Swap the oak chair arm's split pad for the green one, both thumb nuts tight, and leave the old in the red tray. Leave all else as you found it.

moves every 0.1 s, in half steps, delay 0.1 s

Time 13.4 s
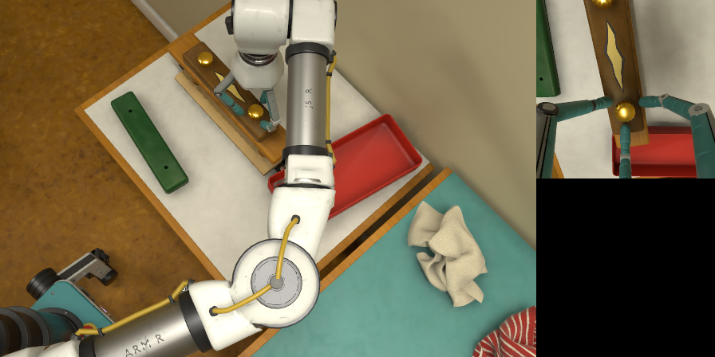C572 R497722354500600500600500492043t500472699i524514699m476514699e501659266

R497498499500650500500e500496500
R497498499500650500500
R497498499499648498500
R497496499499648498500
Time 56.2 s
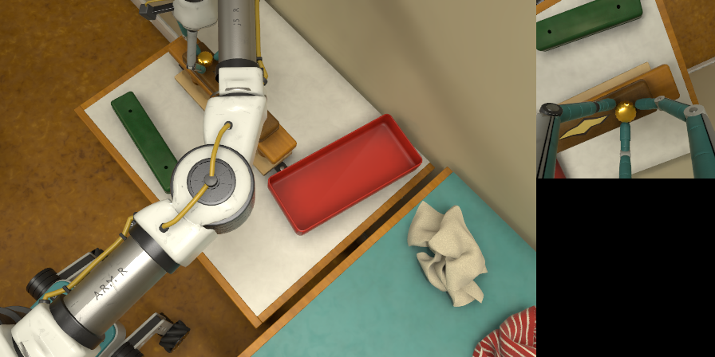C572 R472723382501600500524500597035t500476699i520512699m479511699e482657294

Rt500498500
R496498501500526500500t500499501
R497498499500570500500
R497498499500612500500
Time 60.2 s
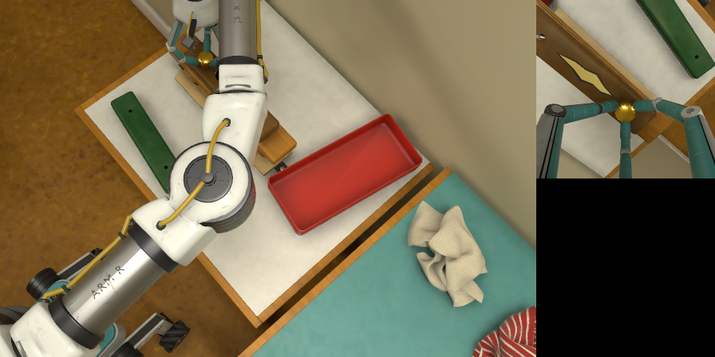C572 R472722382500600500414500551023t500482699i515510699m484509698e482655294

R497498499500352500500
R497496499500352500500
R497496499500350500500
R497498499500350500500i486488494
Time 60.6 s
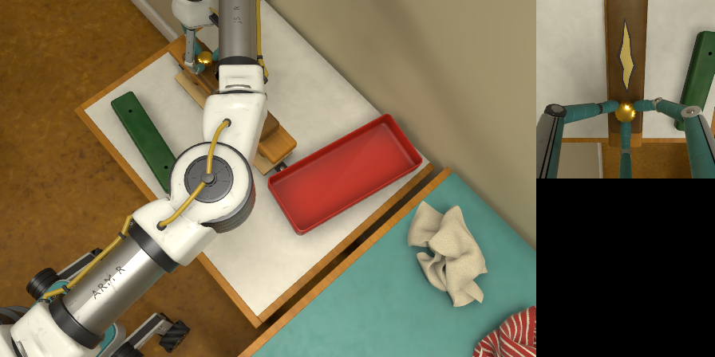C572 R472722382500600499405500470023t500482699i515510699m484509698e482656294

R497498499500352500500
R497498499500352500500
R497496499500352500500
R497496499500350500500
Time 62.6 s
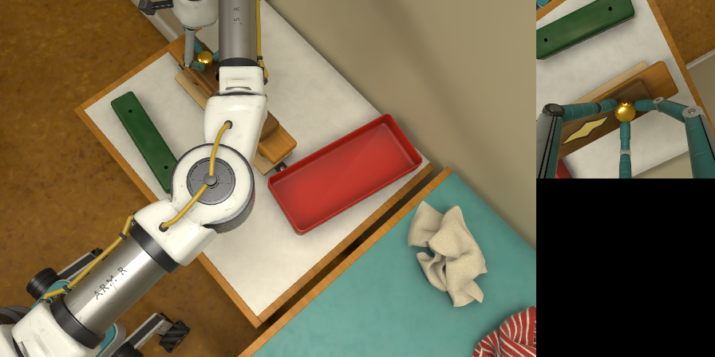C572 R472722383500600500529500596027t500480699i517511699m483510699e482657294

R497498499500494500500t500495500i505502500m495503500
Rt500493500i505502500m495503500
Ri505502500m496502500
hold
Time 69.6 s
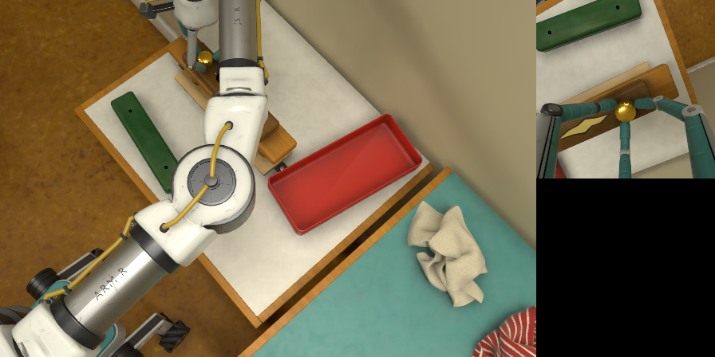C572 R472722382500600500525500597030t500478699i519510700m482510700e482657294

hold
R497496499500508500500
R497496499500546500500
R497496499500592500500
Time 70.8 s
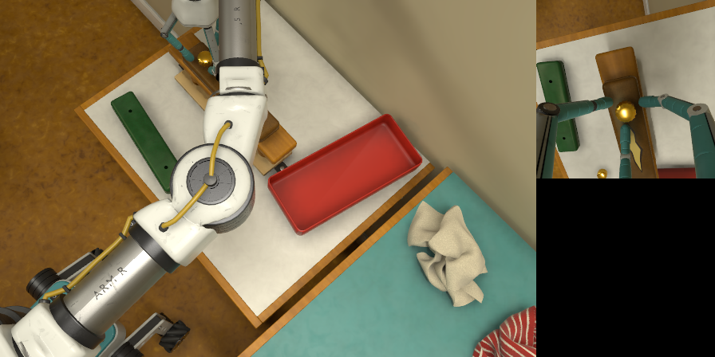C572 R472722382500600500599500487043t500473699i524514700m476514700e482657294

R497498499499648498500
R496496498501648497500
R496496498502650499500e502496499
R497496499502650499500
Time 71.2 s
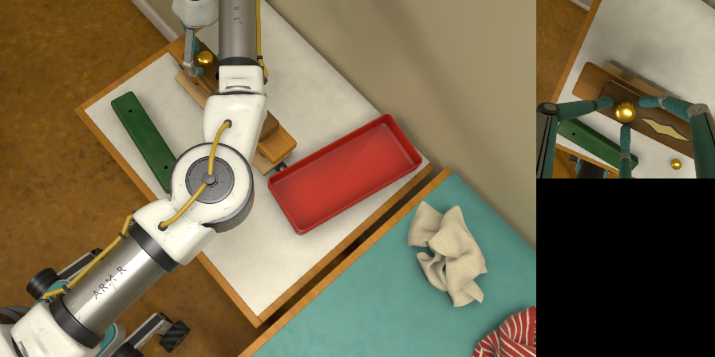C572 R472722382500600499556499417043t500473699i524514700m476514700e482657294

R497498499500650500500
R497498499500648500500
R497498499500648500500
R497498499500648500500
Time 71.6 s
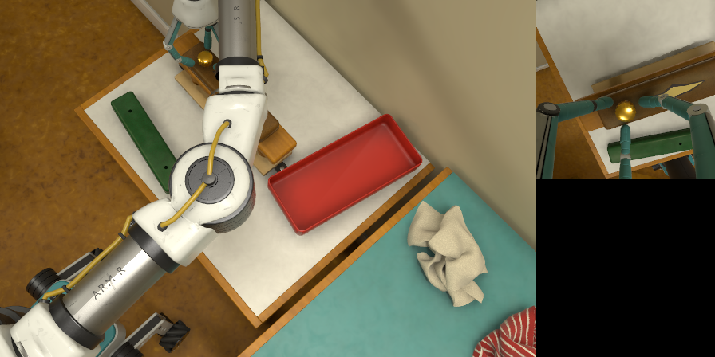C572 R472722382500600500475500403043t500473699i524514700m476514700e482656294

R497498499500648500500
R497498499500648500500
R497498499500648500500
R497498499499648498500
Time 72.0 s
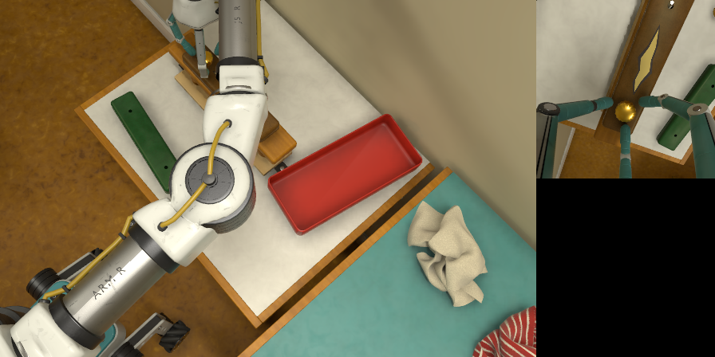C572 R472722382500600500411500455043t500473699i524514700m476514700e482656294

R497498499499648498500
R497498499500648500500t500503500i497498500m503499500
R496498498500648500500t500508500i492495500m508496500
R498498497500642500500t500502499i497498499m502499499
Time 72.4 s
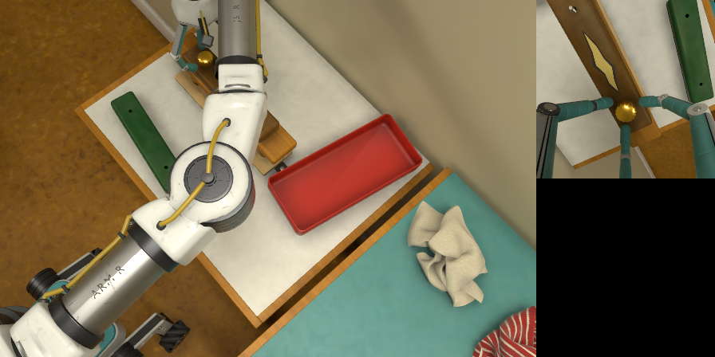C572 R472722382500600500407500536041t500473700i524514700m476513700e482655294

R497498499500602500500t500506498i492495497m508495497
R497498499500556500500t500504500i496498500m503498500
Rt500502501i502501501m502499501
Rt500499500i499500500
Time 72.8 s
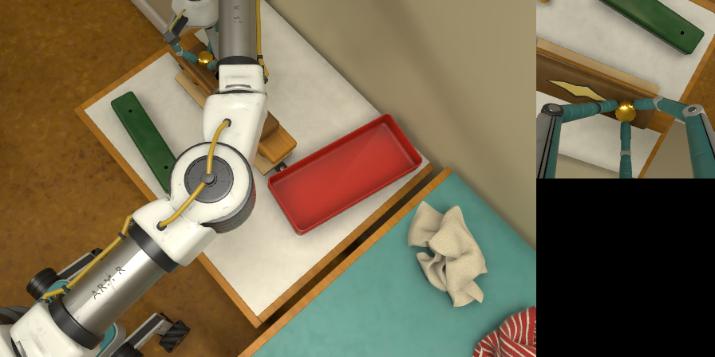C572 R472722382500600500447500585026t500481698i517509699m483510698e482655294

Rt500504498i492496497m507495497
Rt500507497i488493496m510493496
R497496499500476500500t500503499i494497498m505496498
R497496499500430500500t500504499i493496498m507496498
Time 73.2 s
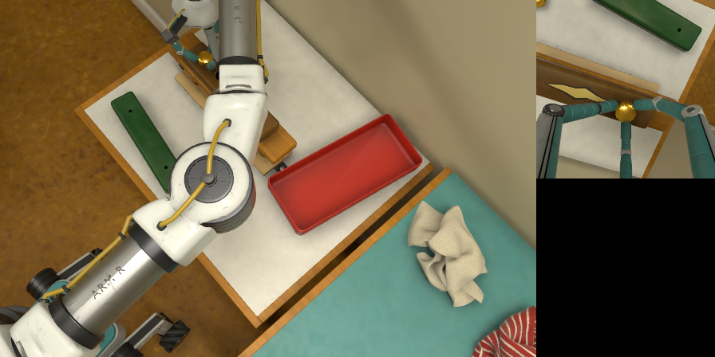C572 R472722382500600500449500586025t500481698i516509699m484510699e482655294

R497496499500388500500t500505499i492495497m509495497
R497496499500364500500t500506499i491493497m510495497
R497496499502356499500i491492497
R497496499502352499500t500507498m511495496
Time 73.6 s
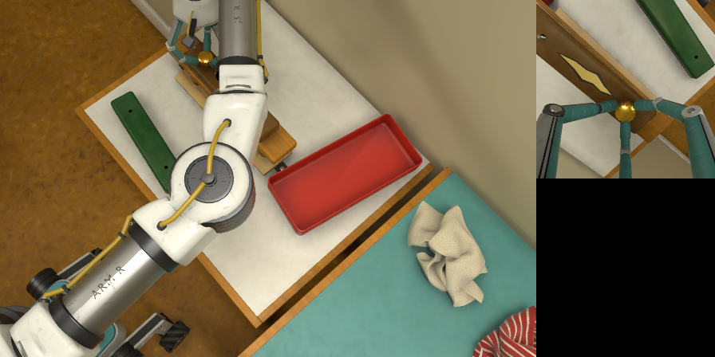C572 R472722382500600500414500551024t500482698i516510699m484509699e482656294

R499496498500352500500i490492496m512495496
R499496498499352498500t500508498i489492496
R497496499499352498500t500509497i487490495m514494495
R497496499500350500500t500510497m515493495
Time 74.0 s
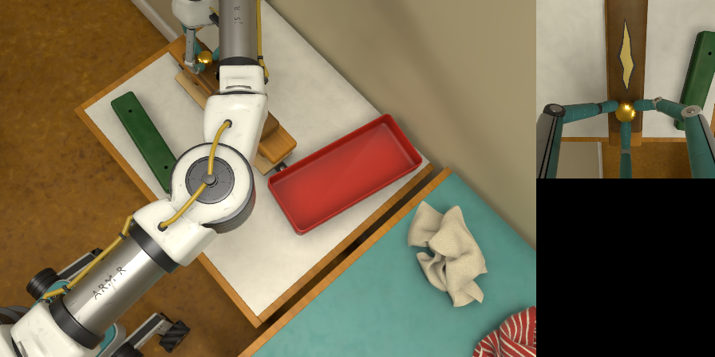C572 R472722382500600500405500470024t500482698i516510699m484509699e482656294

R497496499500350500500
R497496499500350500500i487489494
R496496498500352500500
R496496498500352500500
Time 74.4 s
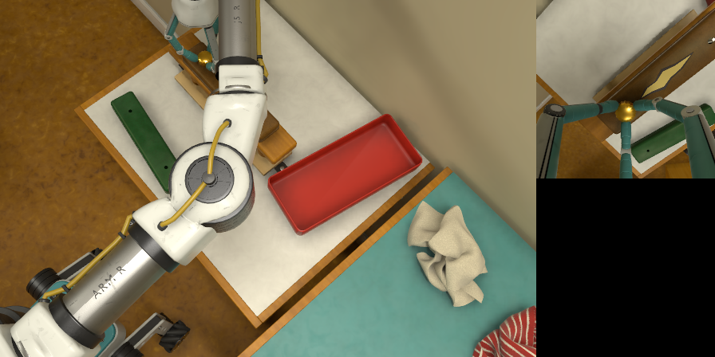C572 R472722382500600499460500408024t500482698i516510699m484510699e482656294

R497496499500352500500
R497496499500352500500
R497494499500352500500
R497494499500352500500
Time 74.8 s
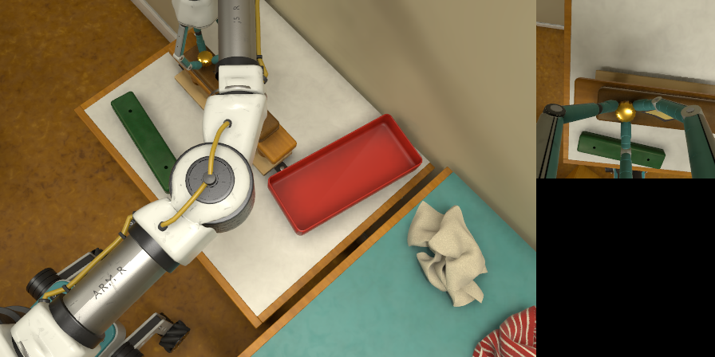C572 R472722382500600499542499409023t500482698i516509698m484509699e482656294

R497494499500350500500
R497494499500350500500
R497494499500350500500
R497494499500352500500
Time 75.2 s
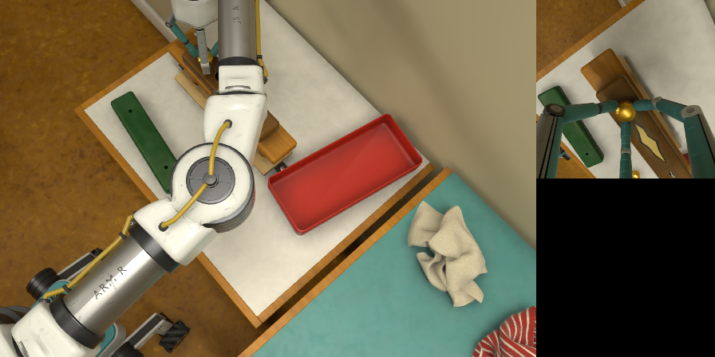C572 R472722382501600500596499472023t500482698i516509698m484509699e482656294

R497494499500352500500
R497494499500352500500
R497492499500352500500
R496494498498352501500
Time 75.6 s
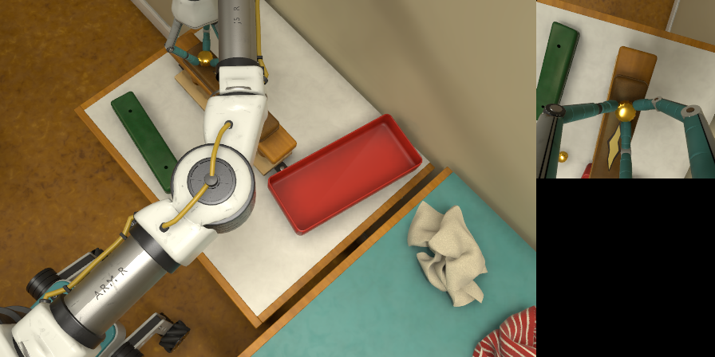C572 R472721382500600500585500553023t500482698i516508698m485510699e482657294

R497496499498376501500m512492495
R497498499500422500500
R497498499500464500500
Ri485492495
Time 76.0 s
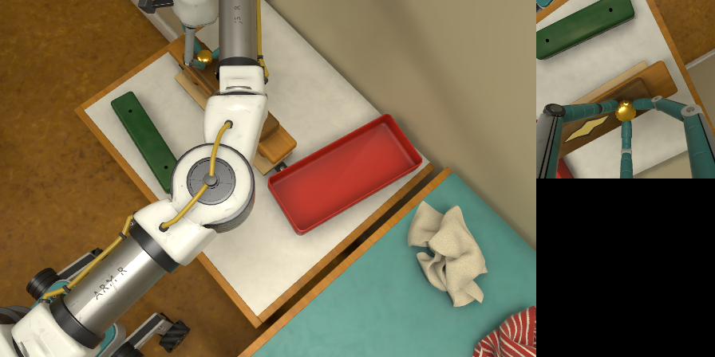C572 R472721382500600500529500596023t500482698i517508698m486510698e482657294

hold
hold
R496484498499506498500
R497470492501516497500m512491495
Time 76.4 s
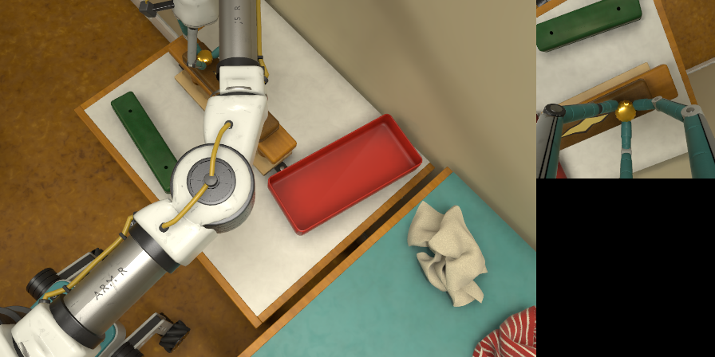C572 R472721382500600500524500597023t500482698i516509699m485510698e482657294

R500460468502540499500
R505460436502564499500
R511468403500580500500e565486417
R514478382500584500500e572490400
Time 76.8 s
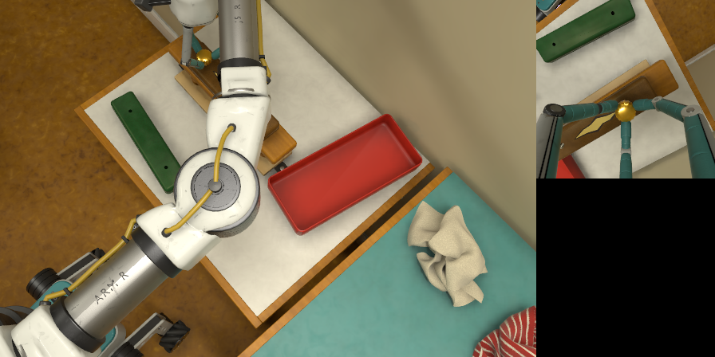C572 R472716378501600500542499591023t500482698i516509699m485509698e485654290

R516486371498586501500
R515496366498586501500
R513512370499594503500
R512534378498600501500
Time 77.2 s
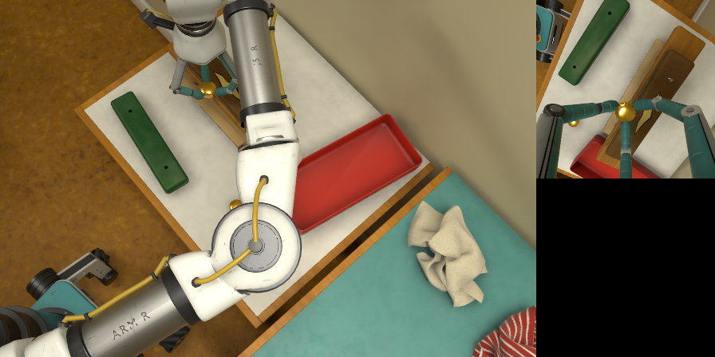C572 R475714358501600500579499561023t500482698i516509698m485509698e497653272

R511564396498606501500
R508590415498608501500
R507608435498608501500
R504618449498602501500e515552451
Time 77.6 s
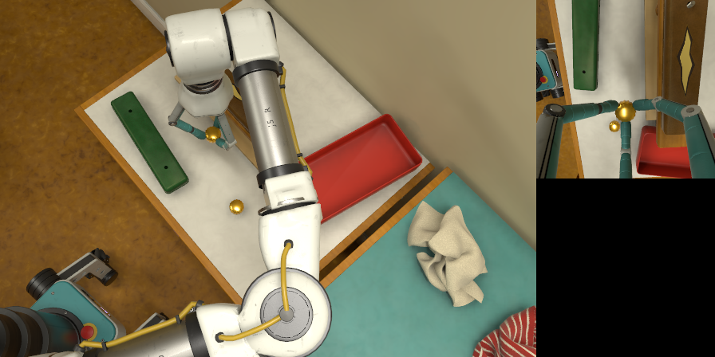C572 R477723340501600500600499507023t500482698i516509698m485509698e504658256

R503620462500586500500e510550462
R500614471500568500500
R498594482500542500500
R499572491
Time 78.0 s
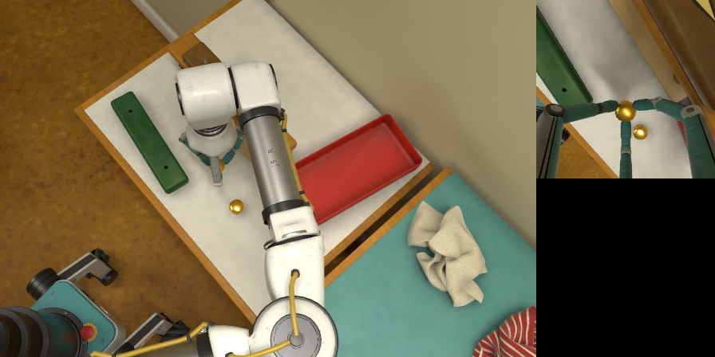C572 R478742333500600500590499456023t500482698i516509698m485509698e506666249

R498548497
R499530498502502499500t500508497i489493496m509494497
R497514499t500503499i496497499m503498499
Rt500499500i501500500m499500500
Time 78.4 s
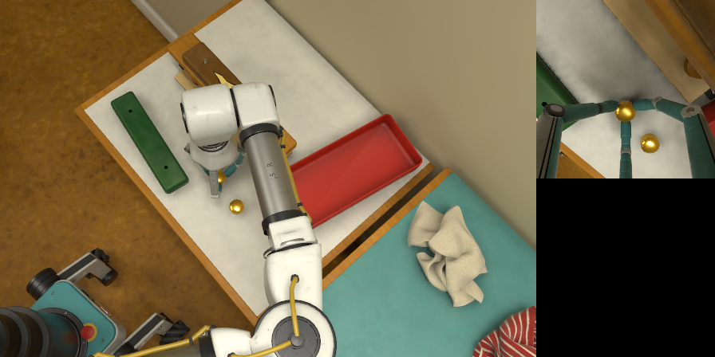C572 R478753331500600499586499448023t500482698i516509699m485509698e506671248

Rt500499500i501501500m499501500
Rt500498500i502501500m499501500
Rt500498500i502501500m498501500
Rt500494500i505503500m495503500
R497498499t500493500i506504500m493504500
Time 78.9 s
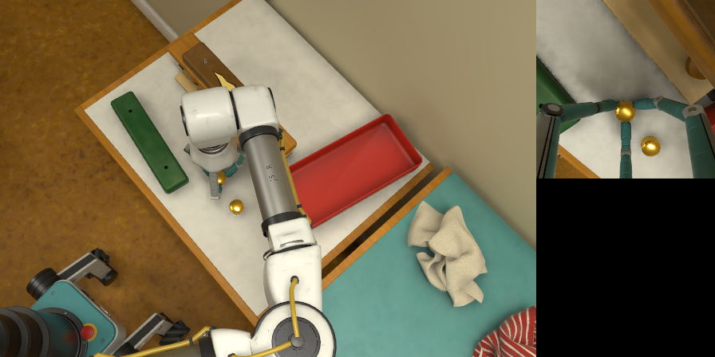C572 R478754331500600500586500448029t500479698i518510699m482511699e506671248

Rt500494501
Ri503502501m497501501
hold
hold
Rm498500500
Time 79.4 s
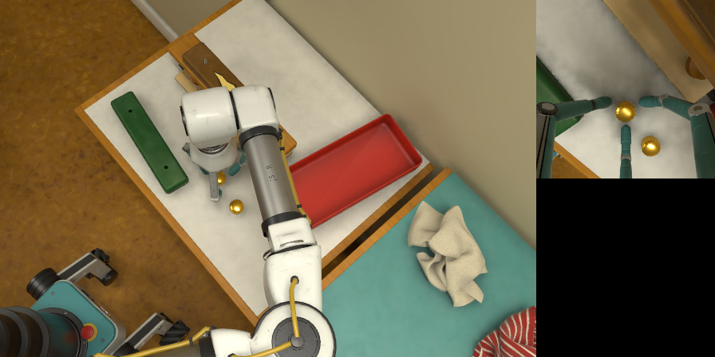C572 R478754331500600500586500448045t500471699i525514700m475514699e506671248

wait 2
R497480499i501500500
R498456501500504500500t500497500i504502500m498502500
R499418506500520500500i503502500
R499390513500542500500m498501500
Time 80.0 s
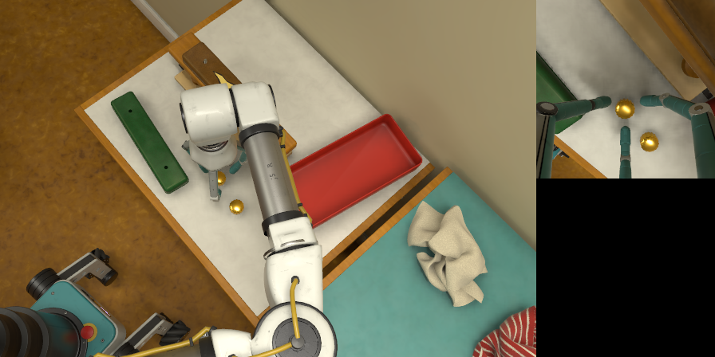C572 R479750332501600500585500447049t500469699i527516700m473515699e507670248

R499372520498568501500t500495500i504502500m496502500
R499366527498588501500t500497500i502501500m497501500e495440521
R500370539500606500500t500493500i506504500m493504500e490438531
R500380550500618500500t500498500i502501500m497502500e482440548
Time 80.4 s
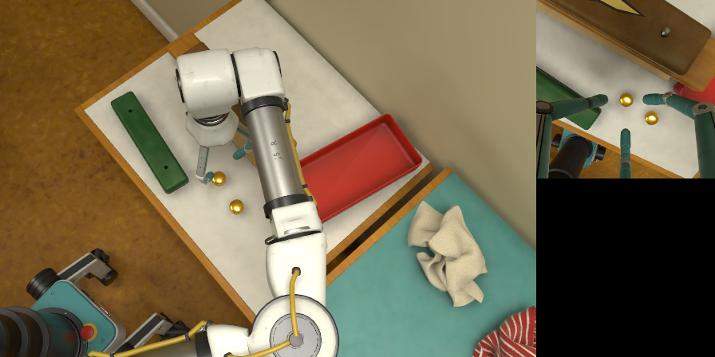C572 R479730335500600500558500419057t500465699i530517700m470517699e506662250

R501404569500626500500t500493500i506504500m494504500
R504432587500628500500t500497500i503501500m498501500
R506462602499630498500t500493500i507504500m494504500
R508486611499630498500t500498500i503501500m498501500
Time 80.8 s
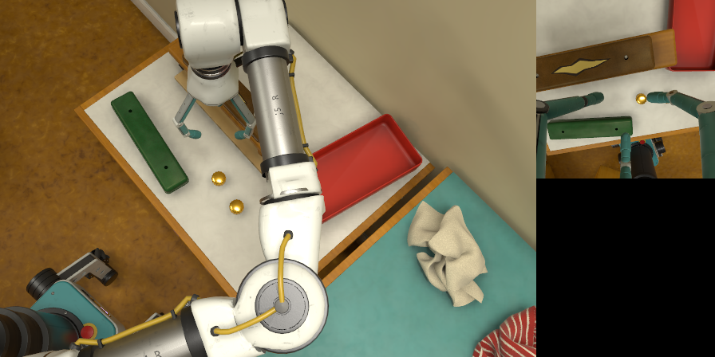C572 R480715347499600500491500400070t500458699i536521700m464521699e503653259

R507516606499620498500t500493500i506504500m494504500
R505540593502604499500t500492500i507504500m493504500
R503560561502570499500
R500568532
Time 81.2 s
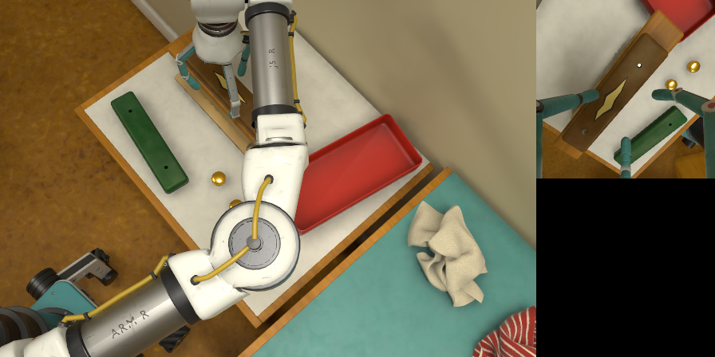C572 R482718364499600499432499427089t500449699i544525700m456525699e495653275

R500560510
R498546501
R497526499
hold
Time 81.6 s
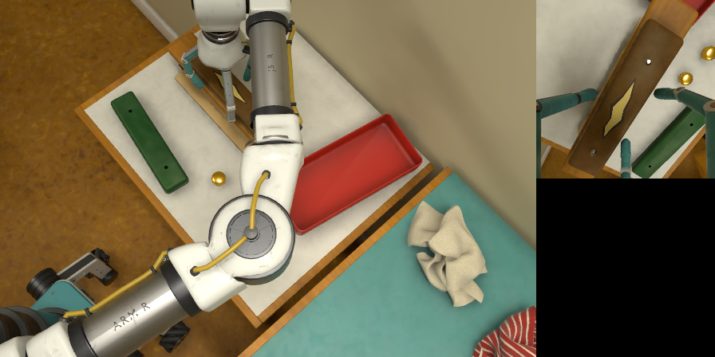C572 R482728366499600499425499434092t500448699i545526700m455526699e494658278

hold
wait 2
Rt500506500i495497500m505497500
R497498499502500499500t500511500i490495500m510494500
Rt500512500i490494500m510494500
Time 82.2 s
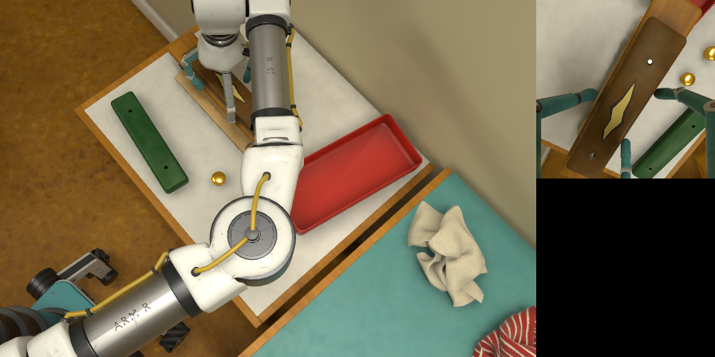C572 R482729366500600500425500434089t500449699i544526700m456526699e494659278

Rt500512500i490494500m510494500
R497496499t500499500i496496500m499500500
Rt500508498i491492498m508494498
Rt500518496i482486495m518487495
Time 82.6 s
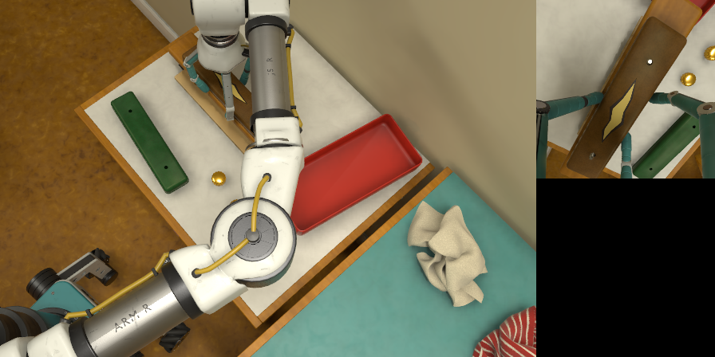C572 R482729366500600500425500434071t500458700i535523700m465521700e495659278

Rt500525495i473482492m528483493
Ri480485494m522483494
Rt500525495i489485497m511483496
R496488498499500498500t500524495i498485498m502482497
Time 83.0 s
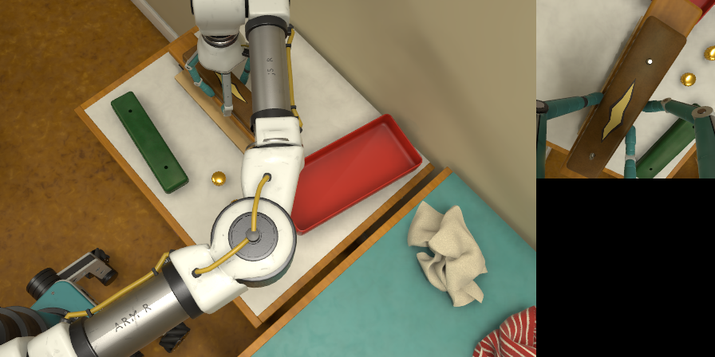C572 R482729366500600500425500434050t500458699i518519696m483520696e495659278

R496474498i500483498m500481497
R494456499i501482498m499480497
R496442501m499479497
R507430493500494500500i502483498m498480498
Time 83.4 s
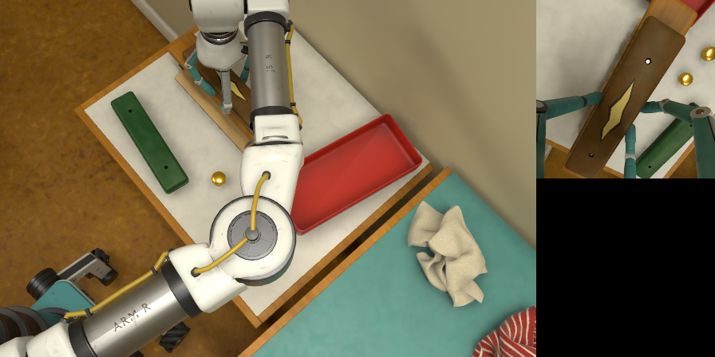C572 R482726366500600500425500434049t500457699i518518697m483518696e494657278

R530426480500480500500i503483499m497480498
R560436464500462500500i504483499m497480498
R589456447500442500500i506483499m496480498
R612478434500428500500
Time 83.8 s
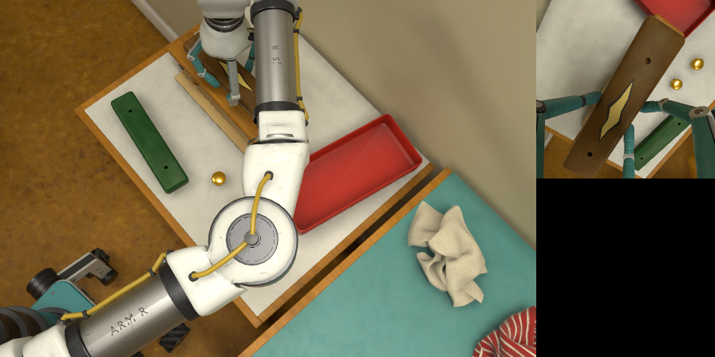C572 R486715364500600500431500427049t500456699i518517697m482516697e495652275

R623492428499422498500i507482499m495480498
R625496427499420498500
R623496428499420498500
R625496427499420498500
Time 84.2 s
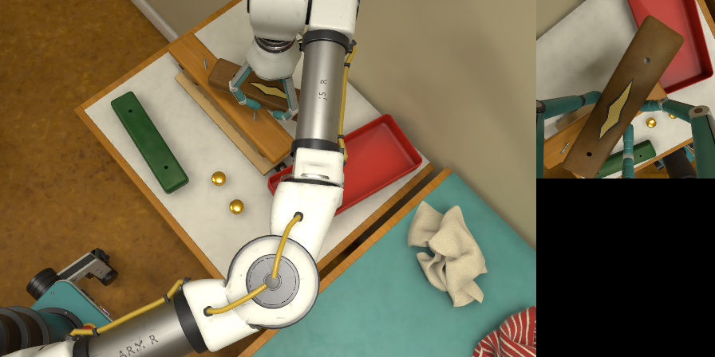C572 R505713353500600500467500406050t500455699i519516697m482515697e501652264

R625496427499418498500
R625500427499418498500
R623506428499420498500
R609532436499428498500
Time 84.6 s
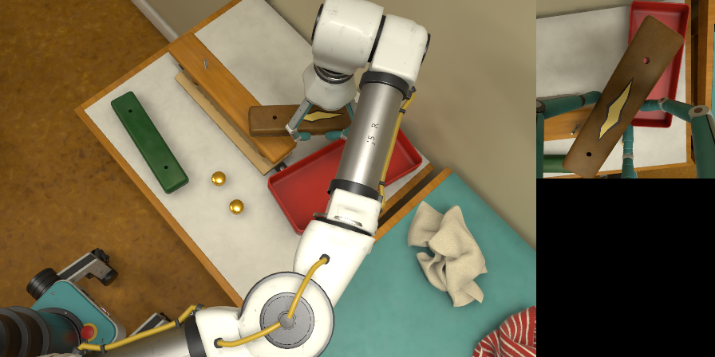C572 R527713341500600500513500401050t500455699i519516697m481515697e504653255

R588568448499442498500
R558600465500460500500
R531614481500478500500e506550491
R510604493e503544498
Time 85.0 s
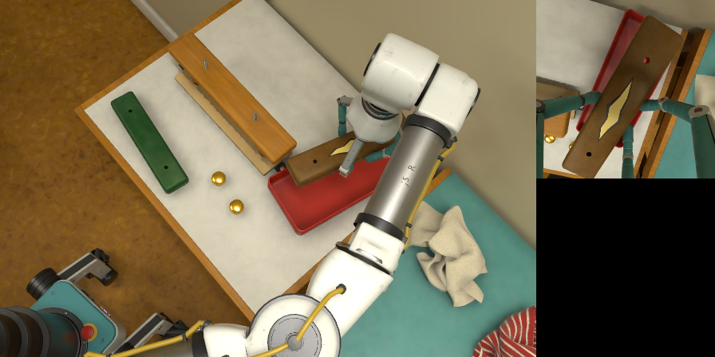C572 R543722331500600500547499411050t500455699i519516697m481515697e506657250

R499578498
R496548498
R496522498
hold
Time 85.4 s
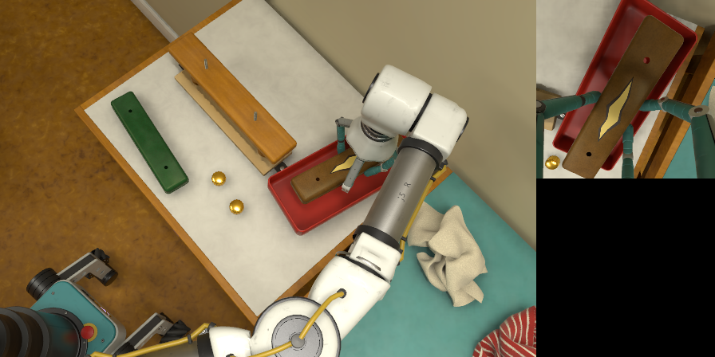C572 R544737330500600500550499414050t500455699i519516697m481515697e506663249

hold
hold
R496512501
R495530503
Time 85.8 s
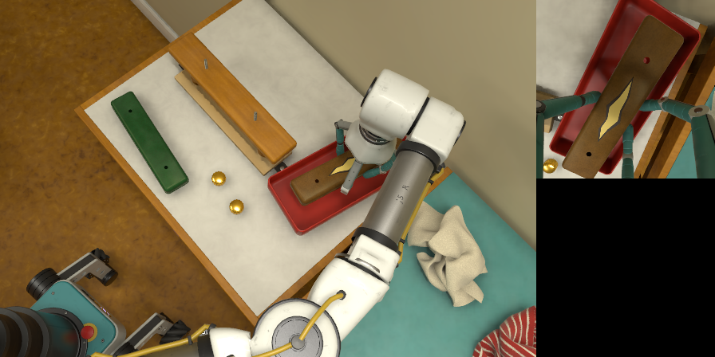C572 R544738330500600500550500413050t500455699i519516697m481515697e507664249

R495550503
R496558501
R496552498
R497538499503498501500
